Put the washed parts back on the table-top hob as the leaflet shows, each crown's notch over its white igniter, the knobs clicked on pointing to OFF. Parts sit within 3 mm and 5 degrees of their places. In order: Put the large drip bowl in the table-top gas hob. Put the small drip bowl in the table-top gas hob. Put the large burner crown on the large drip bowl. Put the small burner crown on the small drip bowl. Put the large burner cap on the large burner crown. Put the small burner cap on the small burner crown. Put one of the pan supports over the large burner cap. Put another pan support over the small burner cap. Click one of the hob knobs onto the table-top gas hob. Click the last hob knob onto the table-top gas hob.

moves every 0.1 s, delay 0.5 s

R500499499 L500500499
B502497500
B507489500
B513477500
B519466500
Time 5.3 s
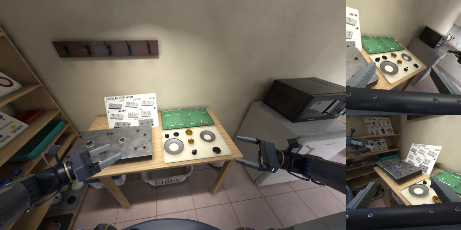C538 R566600326411512543543496590110e585540254 L440595321568520570572466440110e438533234

R503501501 L503499501 B525457500
R502501501 B530450500
B533445500
B534442500
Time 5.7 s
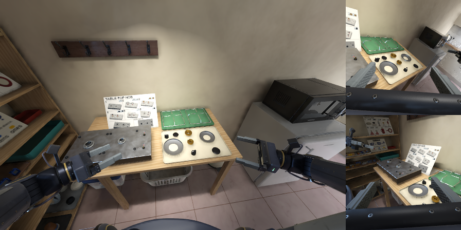C537 R567599326411512544543496590110e586539255 L440595321568520570572465440110e440533234

B533443500
B530448500
B528452500
B523460500
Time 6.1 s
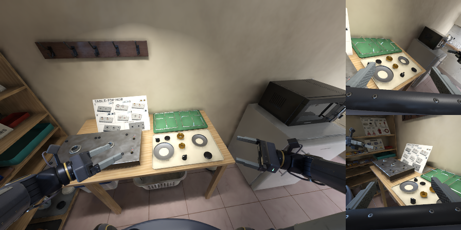C538 R566600326411512544543497590110e586539254 L440595321568520570572466440110e439533234

B517470500
B511482500
hold
hold
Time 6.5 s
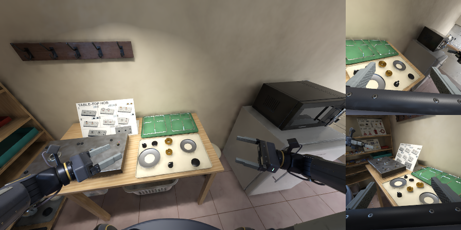C538 R566600326411512543543497590110e585540254 L440595321568520570572466440110e438533234

hold
hold
hold
hold
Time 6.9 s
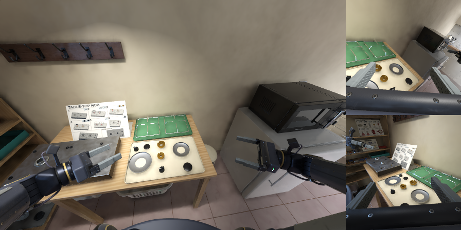C538 R566600326411512543543497590110e584539254 L439595321568521570572466440110e438533233

hold
L502506504499498502495
L505514511499497504484
L510524522498494507500
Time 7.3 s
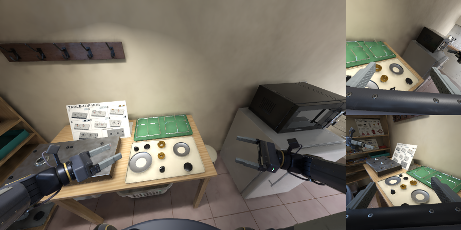C538 R566600326411512543543497590110e585540254 L440595321568520570572466440110e438533234

L512532531496491509476
L515539536495489511500
L515540536495489511487
L514538531494490510500
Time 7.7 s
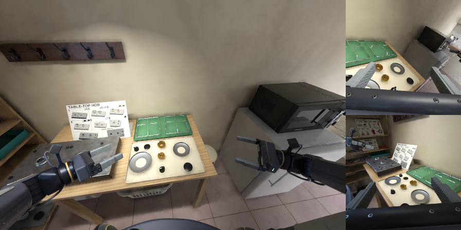C538 R566600326411512543543497590110e585540254 L441597323566523571574467442106e438533234

L512533524494490509500
L511529518495491508488
L509524512495493506500
L507520507496494505500
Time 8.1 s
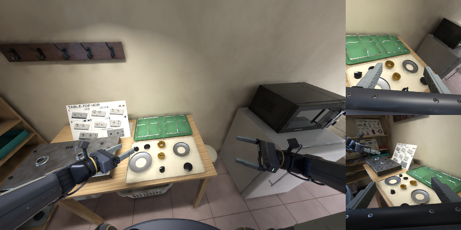C538 R566600326411512543543497590110e585540254 L447612338552535578585475454069e428534241

L506516505497495504500
L506516505496495504500
L505515505496495504500e499503522
L503510502e505500516
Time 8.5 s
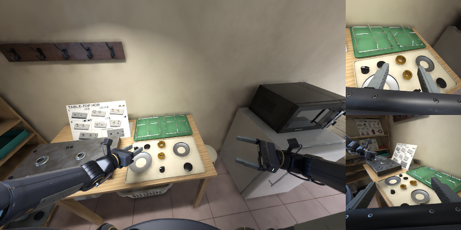C538 R566600326411512543543497590110e585540254 L452625346538547580593482467057e419536253

L501503500e508498507
Le507497501
hold
Le507498500
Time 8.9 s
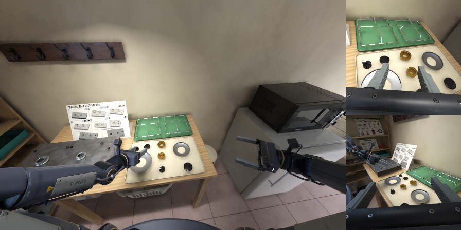C538 R566600326411512543543497590110e585540254 L455632349529553580596486474057e416538262

hold
Le509497501
hold
Le510497501
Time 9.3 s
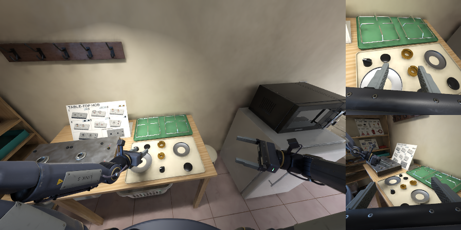C538 R566600326411512543543497590110e585540254 L455633349528553580596487475057e418537263

hold
Le511497501
Le512497502
Le513497502
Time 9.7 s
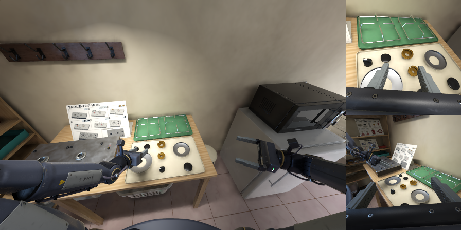C538 R566600326411512543543497590110e585540254 L455633349528553580596486475057e421536264

Le513497502
Le514497502
Le516497502
Le519497502
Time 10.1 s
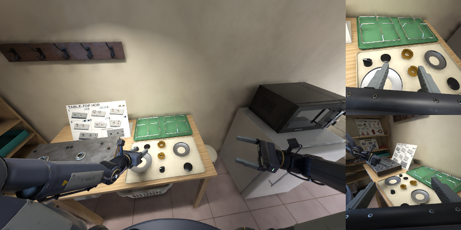C538 R566600326411512543543497590110e585540254 L455633349528553580596486475057e425535264

Le522497503
Le525497504
Le528498505
L499500499e533499506
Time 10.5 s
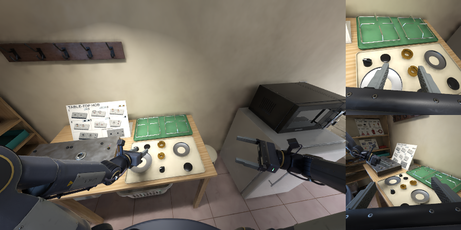C538 R566600326411512543543497590110e585540254 L455633349528553580596486475057e431533265

Le536500507
Le540502509
Le543505510
Le546508511
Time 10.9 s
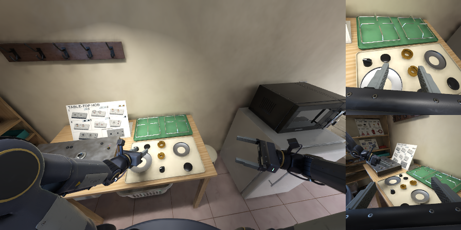C538 R566600326411512543543497590110e585540254 L455633349528553580596486475057e441532266

L500500500500499501487e547512512
L504512501497496503500e554518515
L510528502494491506475e564528516
L513539502491487508500e569536512
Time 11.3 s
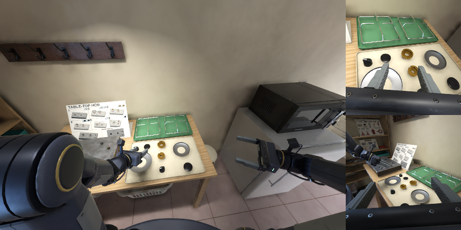C538 R566600326411512543543497590110e585539254 L455633349528554580596486475057e457533269

L514541500490487508490e560536503
L512538499491488507500e547532500
L509533499493490505500
L506525499495493503500
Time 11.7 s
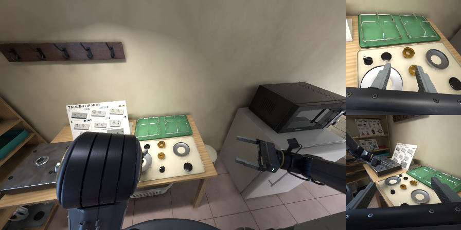C538 R566600326411512543543497590110e585539254 L457638350521558579598490482035e480541275

L502518499e518520504
L500511500499499501500e513515504
Le506507502
hold
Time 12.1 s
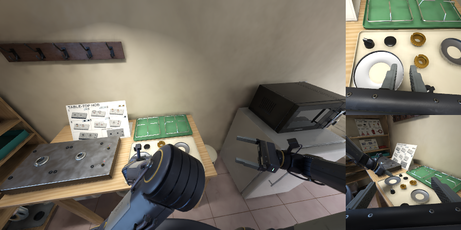C538 R566600326411512543543497590110e585539254 L462655350501569572600498500025e501555276

hold
hold
hold
L499499498
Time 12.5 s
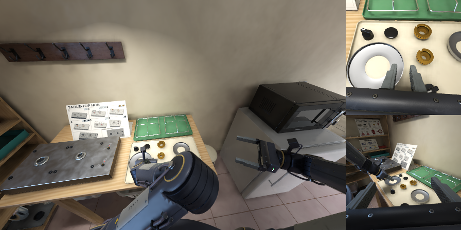C538 R566600326411512543543497590110e585539254 L463660350498571571600500503025e506561278

hold
hold
L499499499
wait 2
L499504503
L499510509
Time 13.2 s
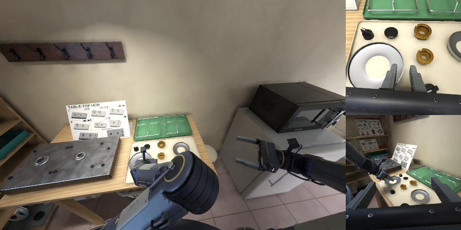C538 R566600326411512543543497590110e585539254 L463660350498571571600500503025e506560277

L499519514
L499526516
L499525511e512531521
L499519505e512527512
L499510500e509518504
L499504499
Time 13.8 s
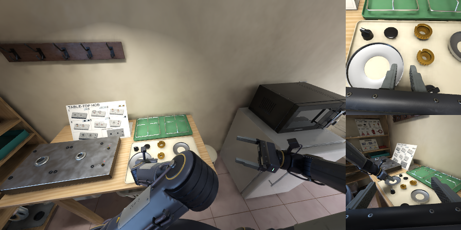C538 R566600326411512543543497590110e585540254 L463663353498571571600500503025e508565282

hold
L500500499500500500475
hold
hold
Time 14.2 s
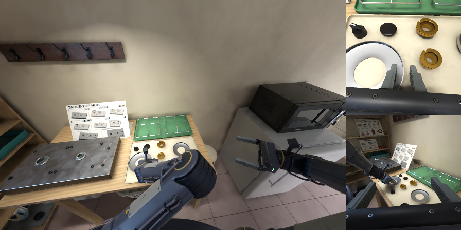C538 R566600326411512543543497590110e585540254 L463672357498571571600500503025e513576288

hold
hold
hold
hold
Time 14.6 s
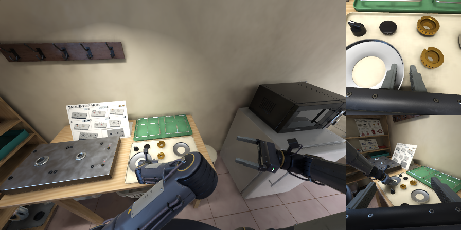C538 R566600326411512543543497590110e585539254 L463673357498571571600500503025e513577288

hold
hold
hold
L499491499
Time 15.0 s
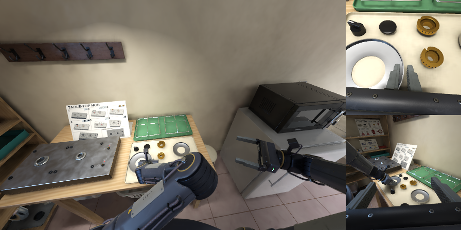C538 R566600326411512543543497590110e585539254 L463673357498571571600500503002e513577288

L499481499
L499467499
L498457499
L492449500
L483450500500498500500
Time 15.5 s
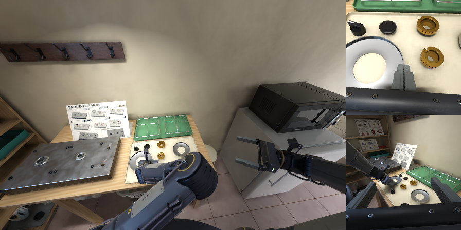C538 R566600326411512543543497590110e585539254 L463672357498571571600500503001e513576288

L468461501500495500500
L455475502500492500500
L445487502500491500500
L442495501501490500500e477497521
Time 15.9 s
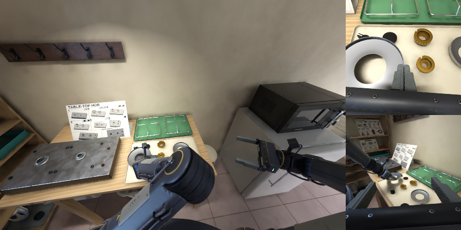C538 R566600326411512543543497590110e585539254 L462655357498571571600500503001e501556279

L442499501501490500500e481501525
L442499501500491500500e477501525
L442499500500491500500e472500523
L443499500500490500500
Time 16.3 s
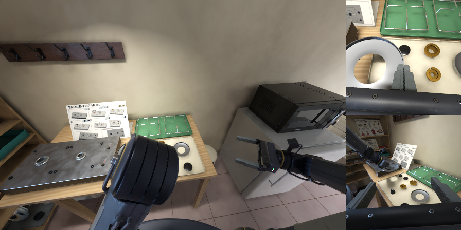C538 R566600326411512543543497590110e585540254 L445644358491571570599500512001e482543277

L443499500500490501500
L442498501500490501500
L442499501500491500500
L443499500501491500500
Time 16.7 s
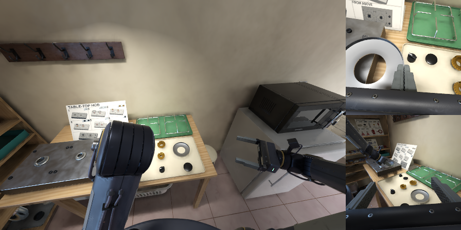C538 R566600326411512543543497590110e585539254 L422643359482571568597500525001e472543287

L443499500501491500500e470507516
L442498500500490500500e470508515
L442498501500490500500e469509513
L443499500500490501500
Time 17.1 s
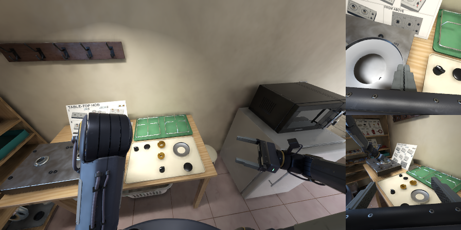C538 R566600326411512543543497590110e585539254 L398643360473571565592500539001e458543294

L444499500500491501500
L443498500500491501500e473516515
L443498500500490500500e476519517
L444499500500490500500e477523519
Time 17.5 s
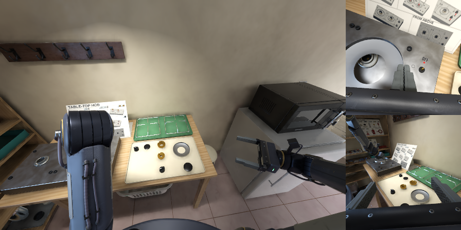C538 R566600326411512543543497590110e585540254 L377643360466571561587499549001e448545299

L443498500501490500500e476526520
L444498500501491501500e477529520
L445499500500491501500
L448500500500491501500
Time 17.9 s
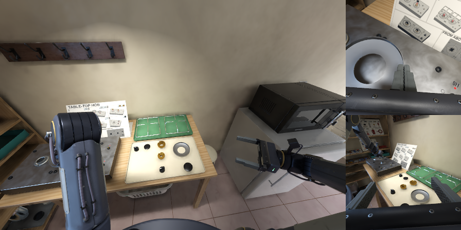C538 R566599326411512543543497590110e585539254 L350643361457571555579500562001e433553307

L453503500500492500500
L462507500500494500500
L479511499
L493511499501499501500
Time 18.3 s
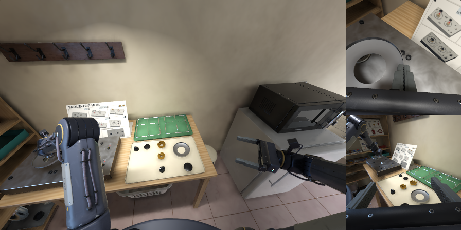C538 R566600326411512543543497590110e585539254 L327643361449571549569500572001e423565315

L500506499
hold
L500499499
hold
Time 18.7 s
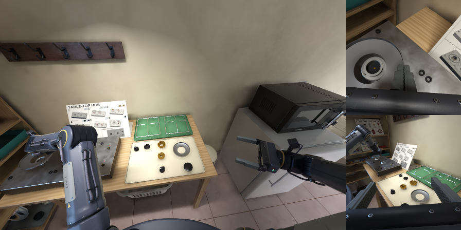C538 R566599326411512543543497590110e586539254 L311646361446572544563500578001e414576318

hold
L500502500
L500506502
L499507502e500509505
L499506502
L500505501
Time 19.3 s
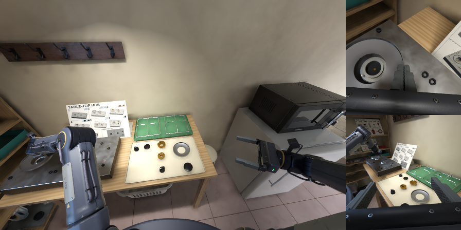C538 R566600326411512543543497590110e586539254 L311648362445571544563500578001e413577318

L500506500
L501507499
L501507499
L500506499
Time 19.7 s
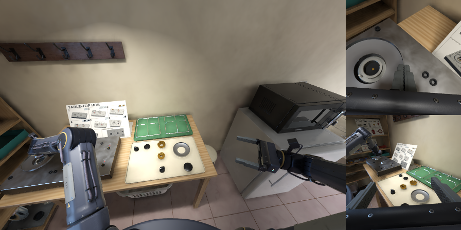C538 R566600326411512543543497590110e586539254 L310651362445571544563500578001e413580320

L500505499500500500518
hold
hold
hold
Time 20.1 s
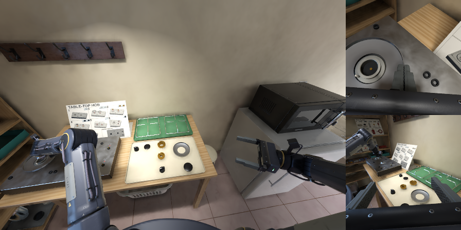C538 R566600326411512543543497590110e586539254 L310654363445571544563500578001e412581320

hold
hold
L500500499
hold
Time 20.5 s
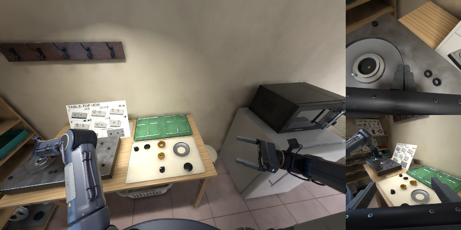C538 R566600326411512543543497590110e586539254 L310656363445571544563500578001e411582320

hold
hold
hold
L501499499
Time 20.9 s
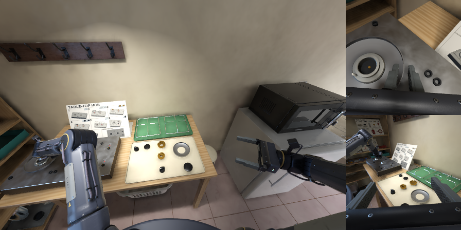C538 R566600326411512543543497590110e586539254 L310656363445571544563500578019e411582320

L502498499
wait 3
L500491499
L502481499
L513470500500502500500
